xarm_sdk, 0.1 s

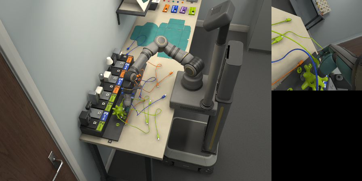R 421 333 108, 19 13 -97, -23 97 8, 5, tips 15 26 91, 15 51 92, 5 37 54. Base. Camera -5 1250 1491, 23 -60 -77, -96 -28 -7
arm.set_servo_cartesian([421.0, 333.0, 107.7, 175.3, 12.6, -167.7])
arm.set_gripper_position(58)
arm.move_thumb(14.7, 25.9, 90.6)
arm.move_index(15.0, 50.5, 91.5)
arm.move_middle(5.4, 37.5, 54.3)
base.move(0.0, 0.0, 0.0)

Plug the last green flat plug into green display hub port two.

arm.set_servo_cartesian([418.1, 332.7, 100.9, 175.3, 12.6, -167.7])
arm.set_gripper_position(0)
arm.move_thumb(15.0, 29.8, 89.4)
arm.move_index(16.2, 47.4, 90.3)
arm.move_middle(5.4, 37.4, 54.4)
base.move(-0.2, 0.0, 0.0)
